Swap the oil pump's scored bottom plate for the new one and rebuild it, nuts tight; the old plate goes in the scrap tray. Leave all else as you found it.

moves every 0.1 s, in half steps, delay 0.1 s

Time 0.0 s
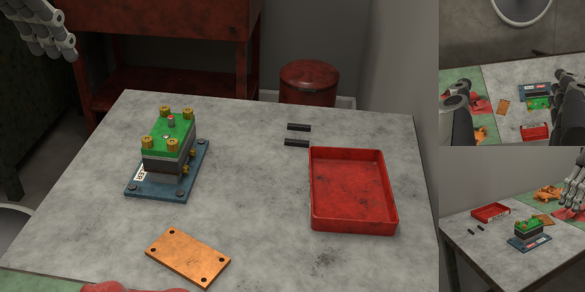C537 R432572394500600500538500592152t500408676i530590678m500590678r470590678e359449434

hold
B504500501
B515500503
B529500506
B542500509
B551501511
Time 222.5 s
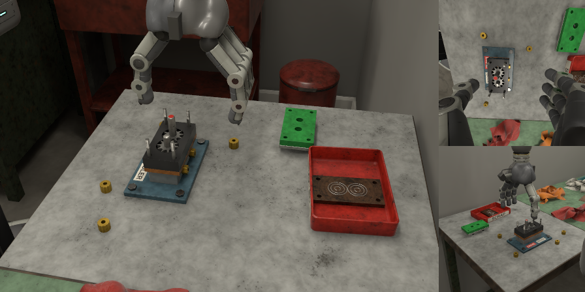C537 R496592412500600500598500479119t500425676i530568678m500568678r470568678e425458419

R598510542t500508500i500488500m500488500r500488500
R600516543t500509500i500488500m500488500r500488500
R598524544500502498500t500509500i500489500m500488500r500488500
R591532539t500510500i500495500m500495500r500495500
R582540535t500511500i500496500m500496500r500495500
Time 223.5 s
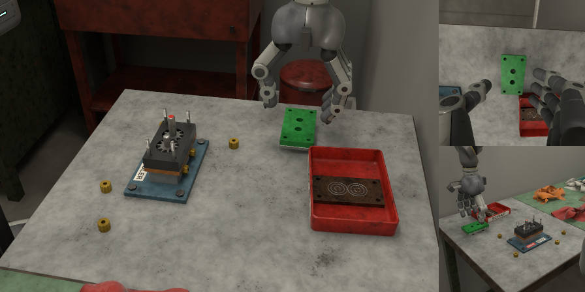C537 R536608430499600500598501478076t500448676i530547678m500547678r470547678e454485426

Rt500508499i500497500m500497500r500496500
Rt500501500i500499500m500499500r500499500
Rt500501500i500501500m500501500r500501500
R500504500r500502500
R500522500i500501500
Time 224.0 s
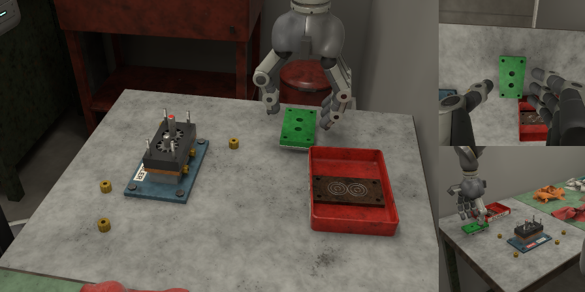C537 R537611429500600500598500478071t500451676i530545678m500545678r470545678e455486426

R500540500
R500544500
R500536500
R500524500
R498518500
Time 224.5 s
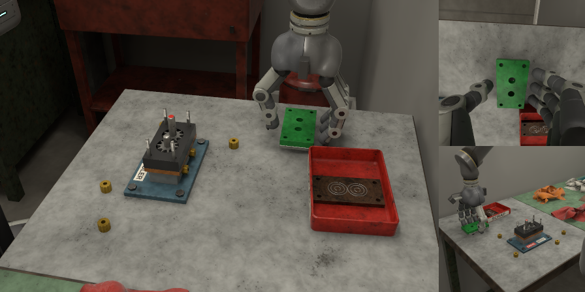C537 R537620430500600500598500478072t500451676i530546678m500546678r470546678e458491426

hold
R500502500
hold
Rr500501500
Rt500504500i500496500m500496500r500496500
Rt500505500i500495500m500495500r500495500
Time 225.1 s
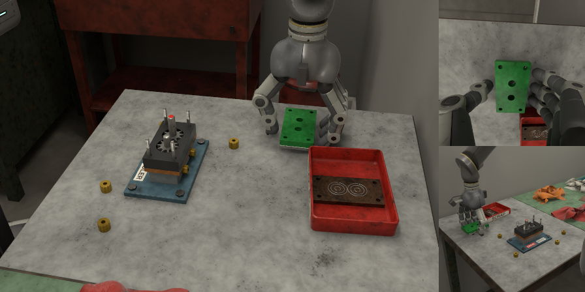C537 R537622430500600500598499478072t500451676i530546678m500546678r470546678e459492426

Rt500505500
Rt500505500i500495500m500495500r500495500
Rt500505500i500495500m500495500r500495500
Rt500505500i500495500m500495500r500495500
Rt500505500i500495500m500495500r500495500
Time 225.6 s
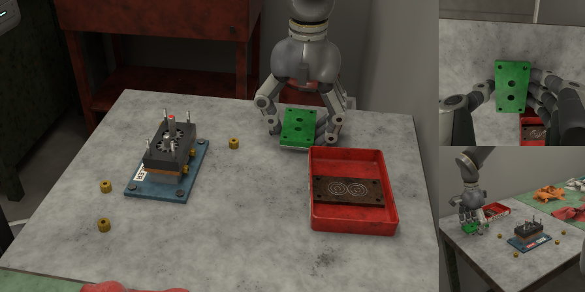C537 R537622430500600500598500478059t500457676i530540678m500540678r470539678e459492426

Rt500501500i500495500m500495500r500495500
Ri500495500m500495500r500499500
Rt500506499i500498500m500498500r500497500
Rt500519495i500493498m500493498r500492498
Rt500530492i500487497m500487497r500486497
Rt500532490i500484496m500484496r500484496
Ri500483496m500483496r500482496
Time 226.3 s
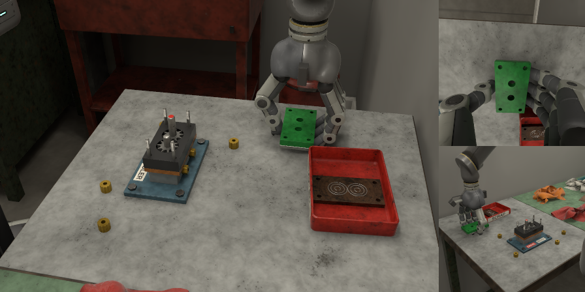C537 R537622430501600500598499478052t500461675i530536678m500536678r470536678e459492426

Rt500531490
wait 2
R498492500
R498482500
R502466500
R500454498
R488444494
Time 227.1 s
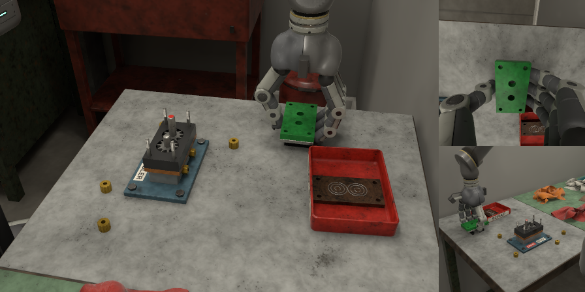C537 R537617430500600500598500478052t500461675i530536678m500536678r470536678e457490426

R473438490
R449438481
R430442473
R419450469e437434477
R413456468
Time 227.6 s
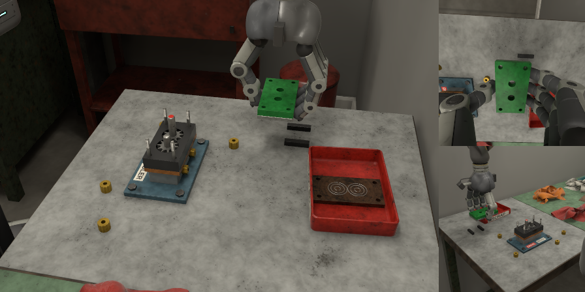C537 R524602425501600500598499478052t500461675i530536678m500536678r470536678e446475424

R408462465
R406466466
R406472466
R408478465
R412486466
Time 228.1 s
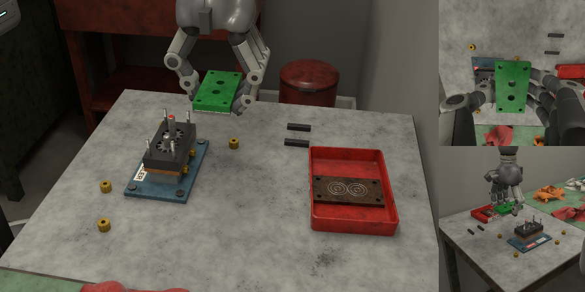C537 R498593415501600500598499478052t500461675i530536678m500536678r470536678e427458420

R417494467
R435508476
R458520485
R482524492
R495520497
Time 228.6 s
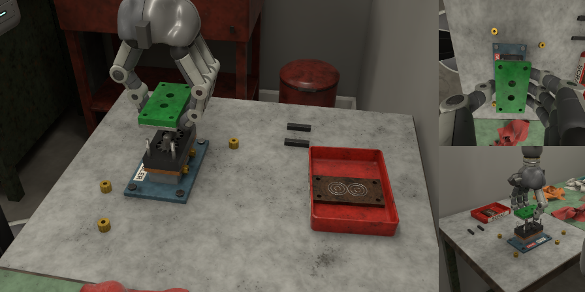C537 R481595408500600500598500478052t500461675i530536678m500536678r470536678e415452419

R498510500
R500502502
hold
hold
hold
R498500500
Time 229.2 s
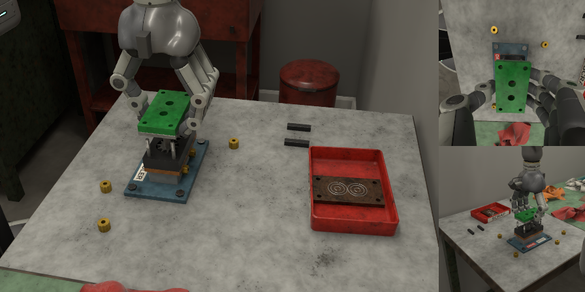C537 R481598408500600500598500478052t500461675i530536678m500536678r470536678e417453418

R498504500
R500506500
R500508500500500498500
R498508500
R498508500500500500500
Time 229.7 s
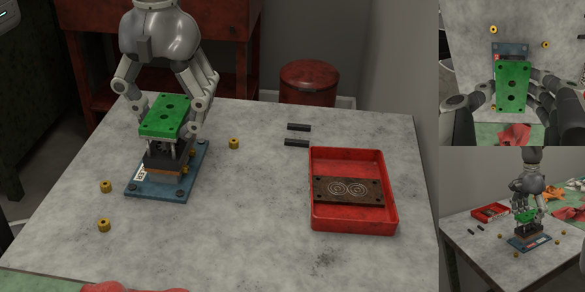C537 R481600408501600500598499478052t500461675i530536678m500536678r470536678e418454418

R500508500
R500508500
R500508500
R500508500
R500508500
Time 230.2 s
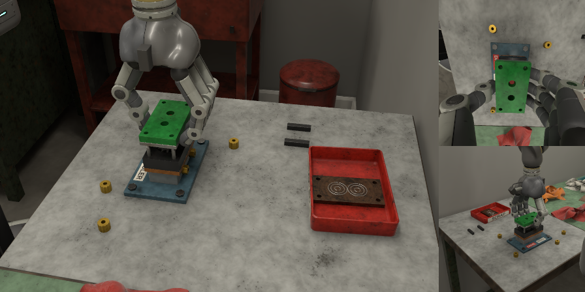C537 R481603408501600500598499478052t500461675i530536678m500536678r470536678e421455417

R500504500
R498502498
hold
R500498498
R500498500
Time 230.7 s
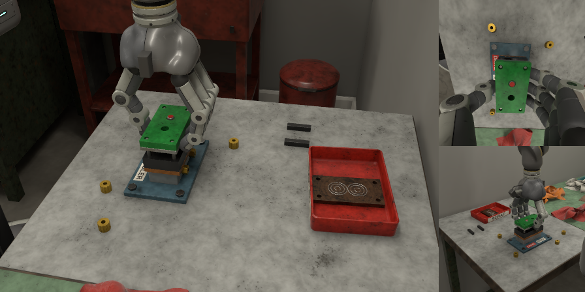C537 R481605408501600500598499478052t500461675i530536678m500536678r470536678e422456417

R501498504
hold
R500498500
hold
R500500498
R500504498
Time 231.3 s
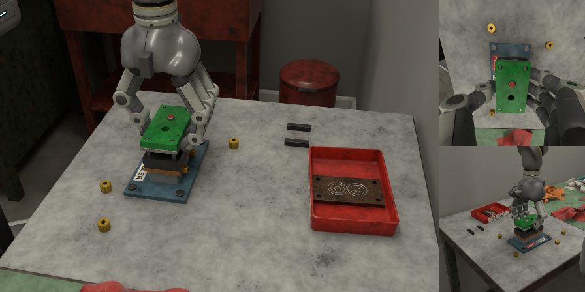C537 R481605408501600500598499478052t500461675i530536678m500536678r470536678e422456417

R500506500
R500508500
R498508500
R498508500
R500504500
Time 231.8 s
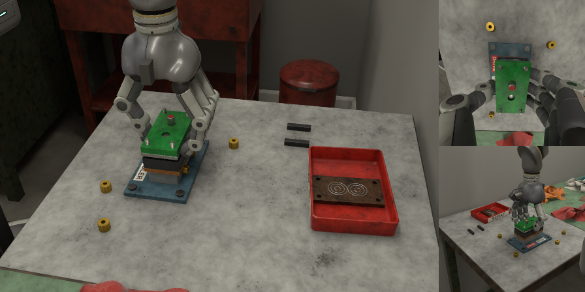C537 R481608408501600500598499478051t500461675i530536678m500536678r470536678e424458416

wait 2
R498502500t500519496i500489498m500489498r500489498
Rt500503500i500498500m500498500r500498500
Rt500499500i500501500m500501500r500501500
Rt500498500i500502500m500503500r500502500
Rt500497500i500503500m500503500r500503500
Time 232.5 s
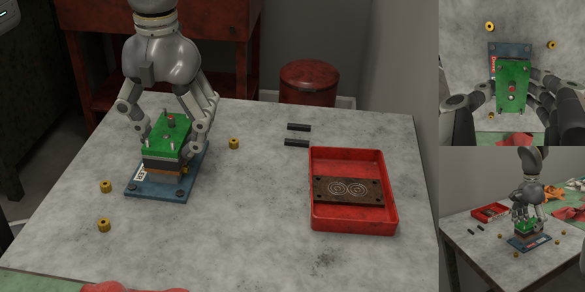C537 R481609408501600499598499478054t500460676i530537678m500537678r470537678e424458416

Rt500494500i500506500m500506500r500506500
Rt500492500i500509500m500508500r500509500
Rt500494500i500506500m500506500r500506500
hold
hold
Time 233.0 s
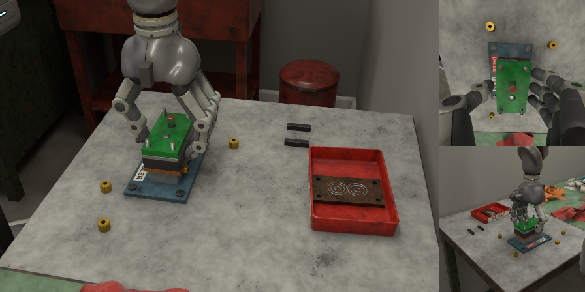C537 R481609408501600500598499478069t500453676i530546678m500545678r470546678e424458416

R500494500
R500480500
R500466500
R500454500
R500448500500500502500
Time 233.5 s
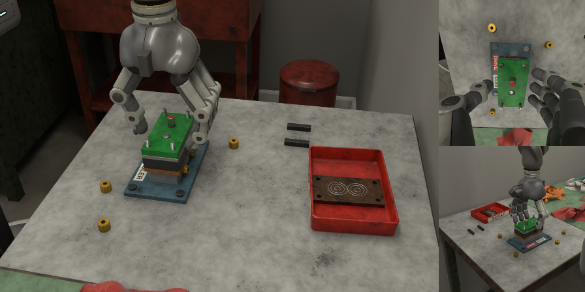C537 R481603408501600499598499479071t500452676i530546678m500546678r470546678e422456417

R500452500
R500466500
R500484500
hold
hold
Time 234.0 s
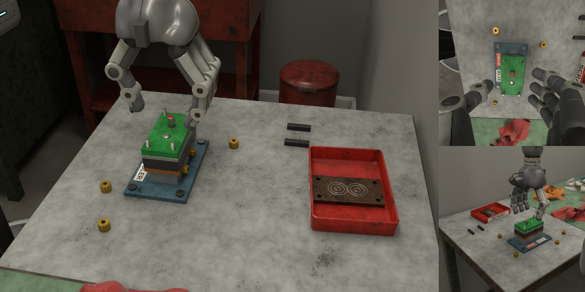C537 R481594408500600500598500479071t500452676i530546678m500546678r470546678e415452419

Rt500498500i500503500m500502500r500503500
Rt500489503i500518502m500510502r500518502
Rt500474504i500541500m500526503r500541500
Rt500465502i500565484m500536501r500565484
Rt500470499i500551482m500533498r500552481
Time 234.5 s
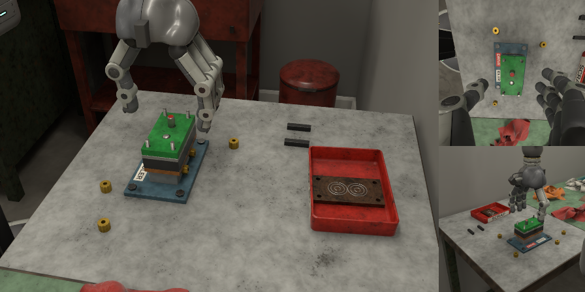C537 R481594408500600500598500479106t500435680i530576680m500565681r470577680e415452419

Ri500530484r500527486
Rt500487496i500513491m500508498r500514490
Rt500493497i500508494r500509493
Rt500496498i500507495r500508494
R499496506500498500500t500505499m500493499
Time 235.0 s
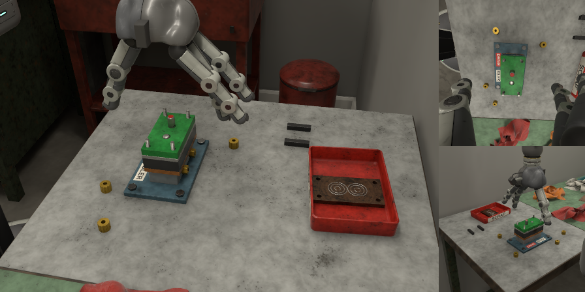C537 R481594408500600500598500479152t500408676i530621660m500591679r470622659e415452419

R496492519500492500500t500511500i500502498m500488500
R490490539500486500500t500511499m500490499
R485496561500478500500t500510499m500490499
R483510580500472500500t500508499m500489499
R482530592500466500500t500507500m500488500
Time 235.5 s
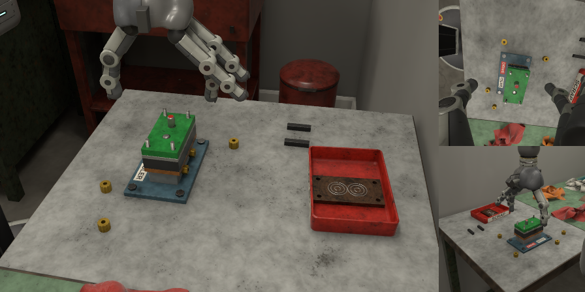C537 R478594422500600500600500495126t500423676i530624657m500573678r470625657e413450424

R483548590500466500500t500506500m500488500
R487562569500476500500t500507500m500487500
R491564541502486502500t500507500m500488500
R496552519502492500500t500508500m500488500
R497536507t500509500m500488500
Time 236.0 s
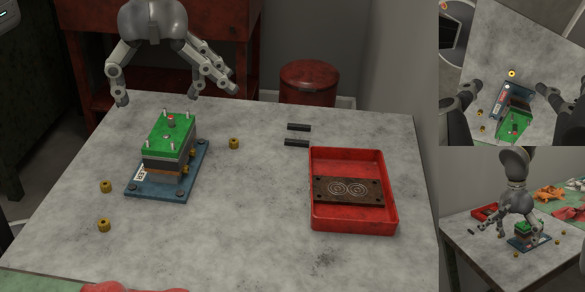C537 R475608437499600500599501515101t500431676i530625657m500556678r470625657e422454427

R498516502t500509500m500488500
Rt500510500m500488500
Rt500510500m500488500
Rt500510500m500488500
Rt500509500m500488500
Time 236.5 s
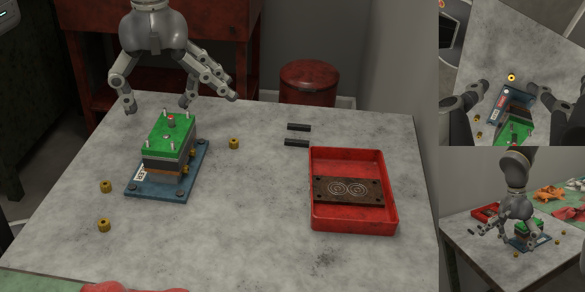C537 R474611438500600500599500516070t500444676i530625657m500538678r470625657e426456427

Rt500511500m500488500
Rt500512500m500495500
Rt500512500m500495500
Rt500512500m500497500
Rt500513500m500497500
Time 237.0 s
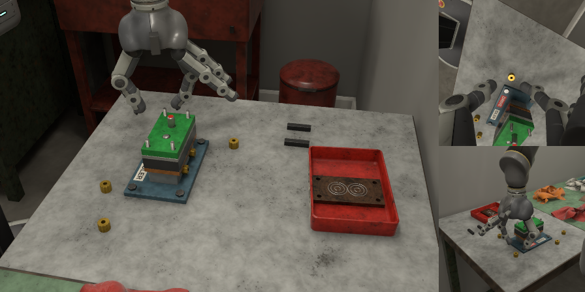C537 R474611438500600500599500516042t500460676i530625657m500525678r470625657e425456427

R500502500t500513500
R500508500t500502499i500500501m500496499
R500516498t500504498i500496504m500491497r500497502
R500520498t500502500i500500501m500499500r500499500
R500520500t500507499i500498502m500496499r500499501
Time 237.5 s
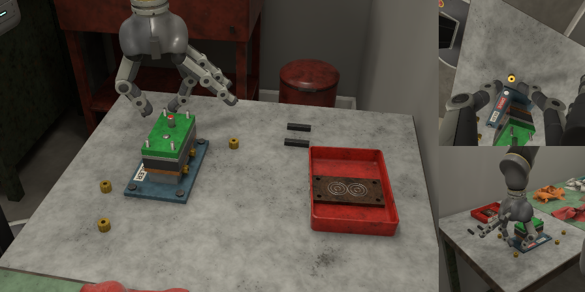C537 R474613438500600500599500516024t500471675i530623658m500518676r470623659e427457427

R500518500t500510498i500496503m500491497r500494505
R498518500t500499500i500501499m500503501r500501499
R500516500t500499501i500504496m500507502
R500512500i500505496r500505496
R500512500i500505496
